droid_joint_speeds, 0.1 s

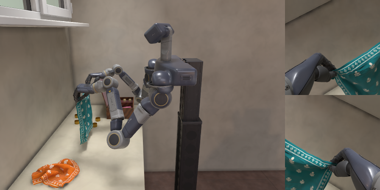R joints 66 51 -48 116 55 -68 14, 532 -264 1153, 50 26 -83, 84 8 53, 0, tips 16 46 123, 23 53 126, 5 49 126, -12 47 122, -27 49 109. L joints 2 46 -38 114 -2 -87 40, 531 -8 1151, 50 -25 -83, -85 7 -53, 0, tips 15 -42 125, 22 -53 126, 6 -47 124, -12 -47 122, -28 -49 109. Torso joints 613. Base. Camera 184 1206 1542, -2 -96 -29, -100 2 0

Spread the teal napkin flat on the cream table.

[-0.11, 0.03, -0.03, -0.01, -0.12, 0.01, 0.10, 1.00, 0.000, 0.000, 0.000, 0.000, 0.000, 0.000, 0.000, 0.000, 0.000, 0.000, 0.000, 0.000, 0.000, 0.000, 0.000, 0.09, -0.04, 0.04, 0.01, 0.08, 0.06, -0.07, 1.00, 0.000, 0.000, 0.000, 0.000, 0.000, 0.000, 0.000, 0.000, 0.000, 0.000, 0.000, 0.000, 0.000, 0.000, 0.000, 0.000, -0.006, -0.009, 0.00]
